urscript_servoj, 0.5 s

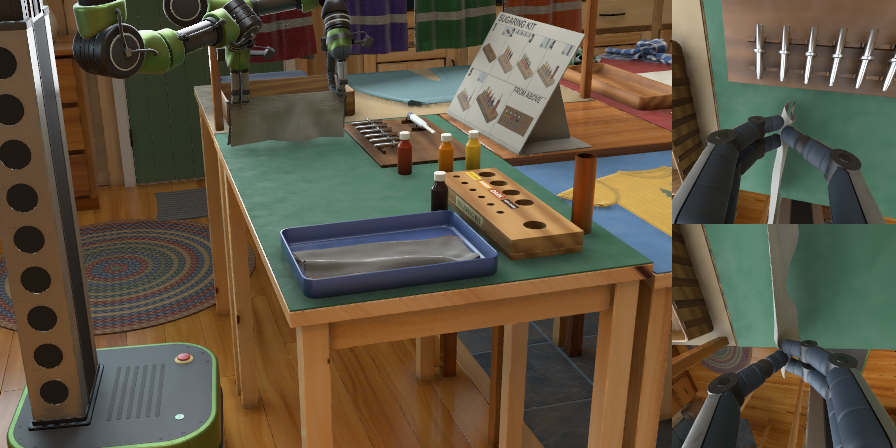R joints -44 -2 100 46 -65 121, 340 162 926, -3 26 -96, 9 -96 -26, 0, tips 0 -4 142, 12 6 144, -12 7 144. L joints 1 18 81 33 -95 99, 581 185 927, -1 13 -99, 10 -99 -13, 0, tips 0 5 142, 12 -9 144, -12 -8 145. Torso joints 748. Base. Camera 325 -1885 1389, 11 93 -36, 99 -13 -3
servoj([-0.7595, -0.0282, 1.7375, 0.7953, -1.1306, 2.1072]) # right
rq_move(255) # right
set_thumb([0.000, -0.004, 0.142]) # right
set_index([0.012, 0.006, 0.144]) # right
set_middle([-0.012, 0.007, 0.144]) # right
servoj([0.0103, 0.3094, 1.4130, 0.5709, -1.6498, 1.7244]) # left
rq_move(255) # left
set_thumb([0.000, 0.005, 0.142]) # left
set_index([0.012, -0.009, 0.144]) # left
set_middle([-0.012, -0.008, 0.145]) # left
set_torso([0.748])
set_base([0.000, 0.000, 0.0000])

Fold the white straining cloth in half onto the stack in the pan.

servoj([-0.6843, -0.0749, 1.7899, 0.8769, -1.1777, 2.0327]) # right
set_thumb([0.000, 0.013, 0.131]) # right
set_index([0.012, -0.009, 0.137]) # right
set_middle([-0.012, -0.009, 0.137]) # right
servoj([-0.0352, 0.3158, 1.4270, 0.5539, -1.6374, 1.7796]) # left
set_thumb([0.000, -0.013, 0.131]) # left
set_index([0.012, 0.007, 0.137]) # left
set_middle([-0.012, 0.009, 0.137]) # left
set_base([0.000, 0.000, 0.0003])
